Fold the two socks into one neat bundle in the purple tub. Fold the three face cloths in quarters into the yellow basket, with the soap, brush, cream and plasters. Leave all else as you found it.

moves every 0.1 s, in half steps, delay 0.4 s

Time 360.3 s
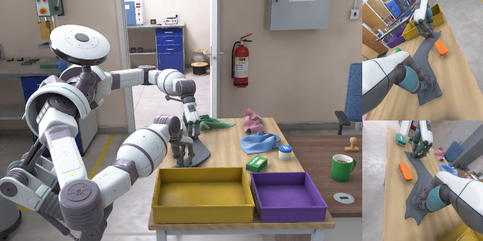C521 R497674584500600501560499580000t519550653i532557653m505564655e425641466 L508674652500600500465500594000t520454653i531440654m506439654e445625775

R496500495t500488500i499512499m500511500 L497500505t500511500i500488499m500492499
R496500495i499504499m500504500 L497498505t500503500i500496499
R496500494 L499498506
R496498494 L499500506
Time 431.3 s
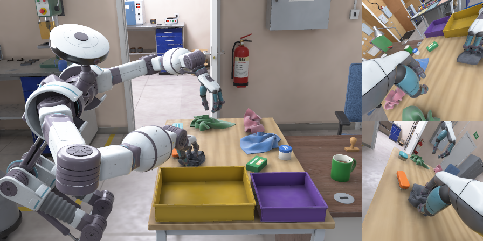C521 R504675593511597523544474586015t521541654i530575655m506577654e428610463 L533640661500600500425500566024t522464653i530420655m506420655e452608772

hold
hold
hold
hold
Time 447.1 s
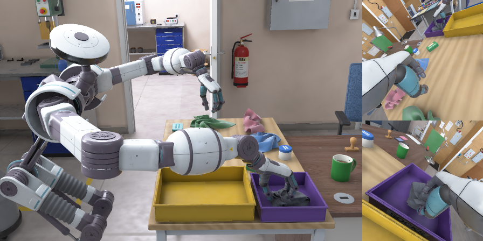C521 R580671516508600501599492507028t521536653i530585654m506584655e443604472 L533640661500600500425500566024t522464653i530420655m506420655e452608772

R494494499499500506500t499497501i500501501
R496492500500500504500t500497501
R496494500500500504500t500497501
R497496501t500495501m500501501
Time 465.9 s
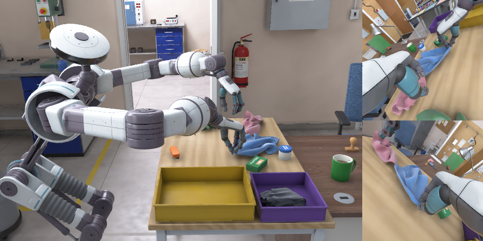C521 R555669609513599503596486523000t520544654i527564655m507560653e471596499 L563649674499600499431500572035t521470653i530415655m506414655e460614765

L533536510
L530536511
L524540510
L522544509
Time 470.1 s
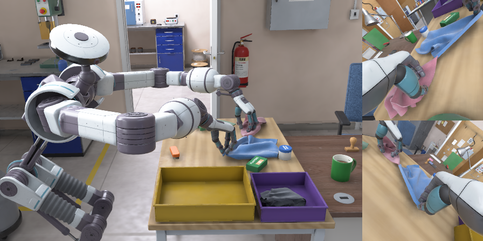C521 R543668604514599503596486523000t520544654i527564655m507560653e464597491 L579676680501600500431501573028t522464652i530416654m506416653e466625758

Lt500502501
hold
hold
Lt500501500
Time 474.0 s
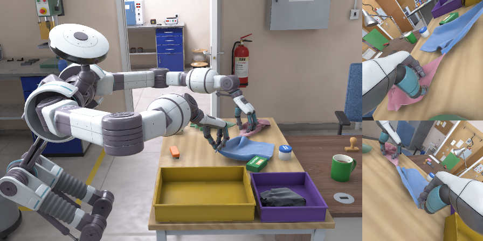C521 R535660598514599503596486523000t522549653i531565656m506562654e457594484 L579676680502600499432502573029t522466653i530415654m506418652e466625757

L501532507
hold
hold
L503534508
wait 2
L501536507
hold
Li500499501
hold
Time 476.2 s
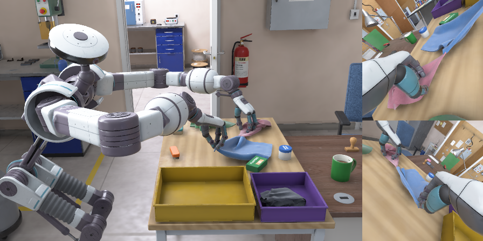C521 R533658597514599503596486523000t522550652i531567656m506562654e455593482 L579676679502600499432502573027t522465652i530416654m506418652e466626757

R493494487m501492496e487490491
R496494491e488490492
R498496495e490494493
R500498496e492498494
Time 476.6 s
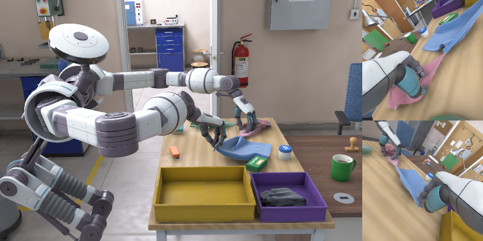C521 R531657595514599503596486523000t522557650i531567656m506558652e453593480 L579676679502600499432502573027t523464652i530416654m506418652e466626757

R498498495t502512495i498483492m500499498e493496496 L503536508
R497496496
R497498496t502515493i498481491m500498498
R500496496t501512495i498483493m500498499
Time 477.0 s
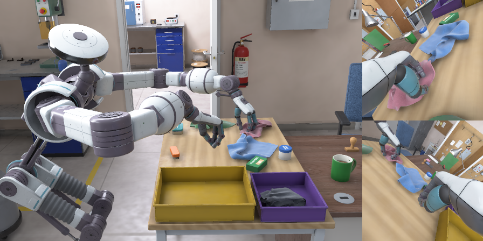C521 R529655592514599503596486523000t522557650i531567656m506558652e450592479 L579676679502600499432502573027t523465652i530416654m506418652e466626757

R500498496500500500500t500504498i499487495m500501500
R502500496t499497500i499493497m499503501
R503502499t499491502i500496499m499504502
Ri499497499
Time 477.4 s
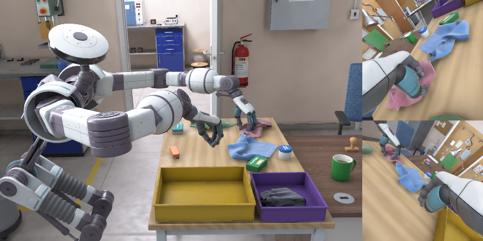C521 R528653591514599503596486523000t522558650i531568656m506559652e449591477 L579676679502600499432502573027t523465652i530416654m506418652e466626757

hold
hold
Rt500502499i500497499m500499500
Rt501513495i499490496m501496498
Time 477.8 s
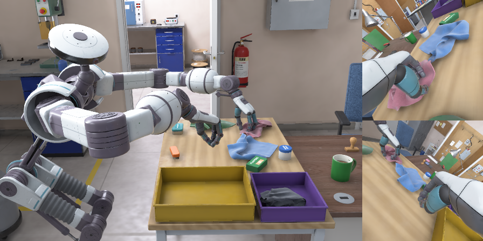C521 R527653591514599503596486523000t521551651i531566655m505563654e448591477 L579676679502600499432502573027t523465652i530416654m506418652e466626757

R509506505t503523490i499484493m501493496
R512508504t503519492i499486494m501494497
Rt502510496i499492497m500497499
Rt500502499i498498499m500499500
Rt500495501i498503501m500502501
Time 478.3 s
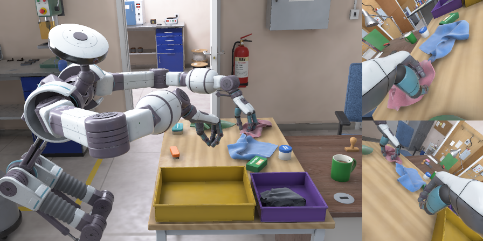C521 R528653591514599503596486523000t520553650i532563654m506562653e448591477 L579676679502600499432502573027t523465652i530416654m506418652e466626757

R505504503t500495501
R507504504t500495501i501502501m500503501
R511504510499498502500t500487502i501511502m500509501
R518504518t500472502i500525502m500525502
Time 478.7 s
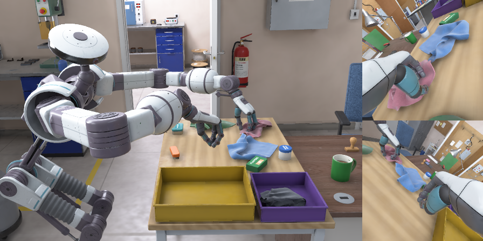C521 R528653591514599503596486523000t520552650i532564654m505562654e448591477 L579676679502600499432502573027t523465652i530416654m506418652e466626757

R524504528499496502500t500466501i500535500m500536500
R528504537t500473500i499525499
R533504541499496502500t501486500i498517498m500518499e536490534
R537504546499494502500e539488538
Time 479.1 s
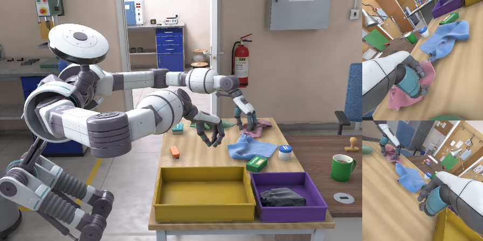C521 R529653592513599503596486524016t520538652i532575657m505573655e450591478 L579676679502600499432502573027t523465652i530416654m506418652e466626757

R540504545e537490537
R540504545500496500500i500501500
R535508545499494502500t500501500
R538506544499494502500i500499500
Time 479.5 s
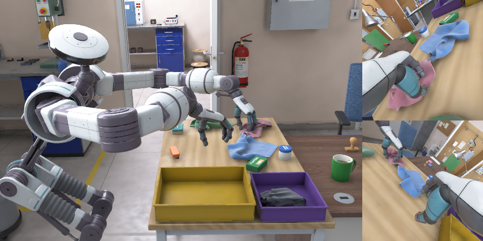C521 R536653601512599503595487528071t521512653i530604655m505603655e457589485 L579676679502600499432502573027t523465652i530416654m506418652e466626757

R538506544499494502500
R536506543e532498539
R537506541500494500500e529494540
R538506540502494501500e527496539
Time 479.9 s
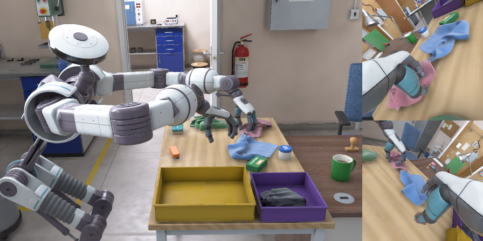C521 R542654609511599503595489531071t521512653i530604655m505604655e465589493 L579676679502600499432502573027t523465652i530416654m506418652e466626757

R536508539501494503500
R535506541 L503538508
R536508539499496502500
R536508539499494502500
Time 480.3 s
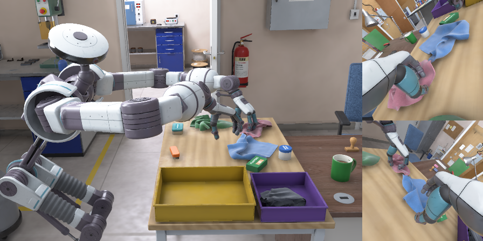C521 R548654617510599503593489534071t521512653i530604655m505604655e471588501 L579676679502600499432502573027t523465652i530416654m506418652e466626757

R538508540500494500500
R538510540500494500500e523500539
R538514540500494500500e521500538
R539514538500494500500
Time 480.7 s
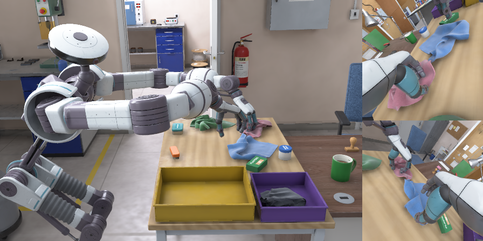C521 R555654626508600503592491538071t521512653i530604655m505604655e477588509 L579676679502600499432502573027t523465652i530416654m506418652e466626757

R540522541500494500500
R544528542500492500500
R541536539500492500500
R534540531500494500500
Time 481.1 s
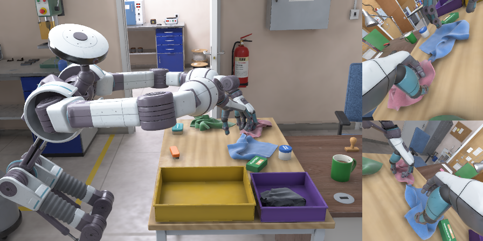C521 R561656632508600503591491541071t521512653i530604655m505604655e481589517 L579676679502600499432502573027t523465652i530416654m506418652e466626757

R523542521500494500500e511520519
R515544510e506516510
R507546504e504518505
R505544503e501518498
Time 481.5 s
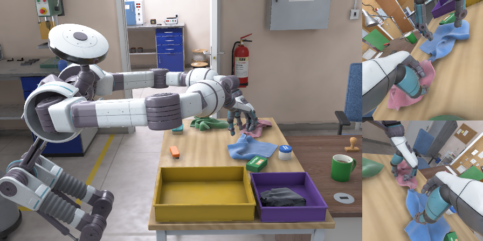C521 R568661640508600503588492546071t521512653i530604655m505604655e486594525 L579676679502600499432502573027t523465652i530416654m506418652e466626757

R505538503
R505530503
R504520502
hold
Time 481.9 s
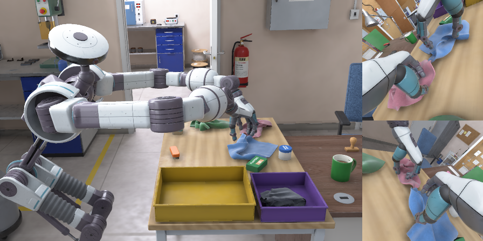C521 R569670641508600504588491548071t521512653i530604655m505604655e487597527 L579676679502600499432502573027t523465652i530416654m506418652e466626757

hold
R506506501
R506508501
R506510501
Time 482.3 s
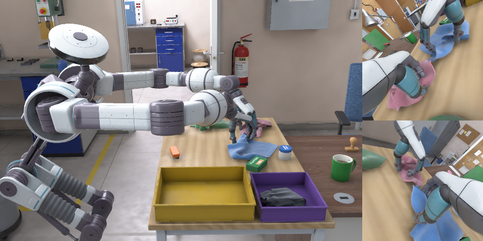C521 R569673641508600504588491548071t521512653i530604655m505604655e487599527 L579676679502600499432502573027t523465652i530416654m506418652e466626757

R505512503
R505512503
R504514502
R504514502
R504514502
R505512503i499500499
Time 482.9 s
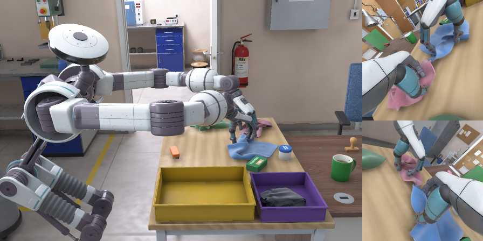C521 R569674641508600504588491548071t521512653i530604655m505604655e487600527 L579676679502600499432502573027t523465652i530416654m506418652e466626757

R506514501
hold
hold
R504510502i500499500
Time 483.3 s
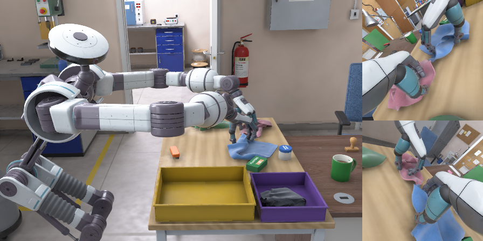C521 R569675641508600504588491548071t521512653i530603655m505604655e487601527 L579676679502600499432502573027t523465652i530416654m506418652e466626757

hold
R505510503
hold
Rt501500501i501499501
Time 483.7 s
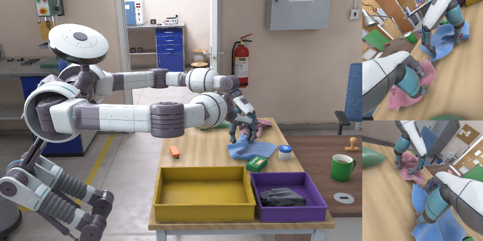C521 R569676641508600504588491547071t521512653i529604654m505604655e487601527 L579676679502600499432502573027t523465652i530416654m506418652e466626757

Rt501501501i501498501m501499500
Rt501505501i501495501m501496500
R504512502i500495500m500495500
Rt500504500m500495500
Ri500495500m500495500
Rt500503500i500495500m500495500
Rt501504500i500495500m500495500
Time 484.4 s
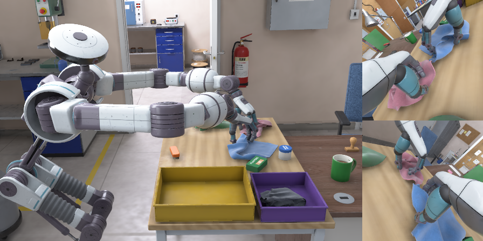C521 R569675641508600504588491548065t521514654i530600655m506600655e488601527 L579676679502600499432502573027t523465652i530416654m506418652e466626757

Ri500494500m500495500
Rt501505500i500494500m500495500
R505514503i500494500m500495500
Rt500505500i500493500m500495500
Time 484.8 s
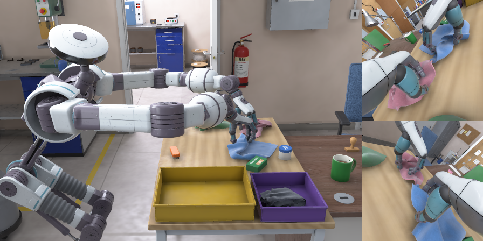C521 R569676641508600504588491548059t521515654i530597655m506594655e488601527 L579676679502600499432502573027t523465652i530416654m506418652e466626757

Rt500506500i500493500m500495500
Ri500493500m500494500
R506512501t500506500i500492500m500494500
Rt500507499i500492499m500494499
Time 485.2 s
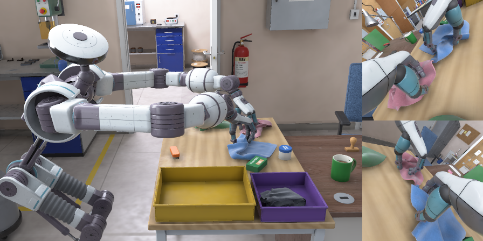C521 R569676641508600504588491548050t521518654i530591655m506587655e488601527 L579676679502600499432502573027t523465652i530416654m506418652e466626757

R504514500t500507500i500491499m500494500
Rt500506500i500491499m500495500
Rt500505500i500498499m500495500
Rt500506500m500495500
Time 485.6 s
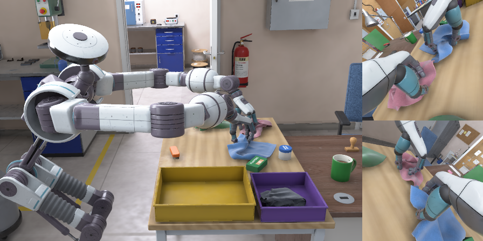C521 R569675641508600504588491548038t521524654i530585655m506581655e488601527 L579676679502600499432502573027t523465652i530416654m506418652e466626757

Rt500507500i500501500m500495500
Rt500506500i500501500m500495500
Rt500507500m500494500
Rt500507499i500501500m500494499
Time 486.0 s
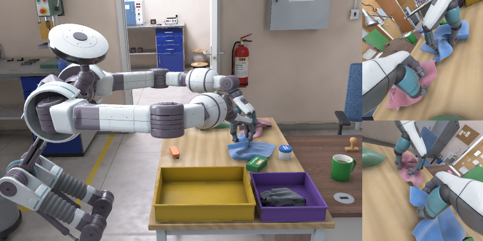C521 R569676641509600504588491547027t521531654i530582654m506575655e487601527 L579676679502600499432502573027t523465652i530416654m506418652e466626757

Rt500507499m500494499
Rt500506499m500494499
R505514503t500505500
Rt500505500m500494500
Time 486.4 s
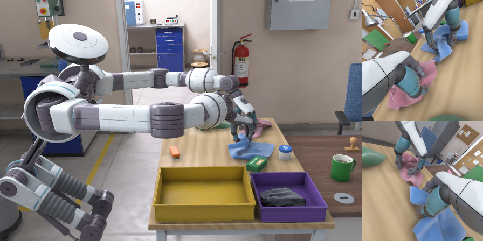C521 R569676641508600504587491548016t521539654i530582654m506568655e487601527 L579676679502600499432502573027t523465652i530416654m506418652e466626757

Rt500506499m500499499
Rt501508498i500498500m500496498
R504514500t502518494i500491498m501493496
Rt503527490i500484496m501489495
Rt503528489i500483495m501488494
hold
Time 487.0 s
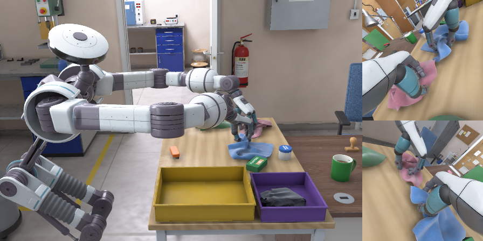C521 R569676641509600504587491548011t521542654i530582654m506566655e487601527 L579676679502600499432502573027t523465652i530416654m506418652e466626757

hold
hold
Rt503526490
Rm501487494
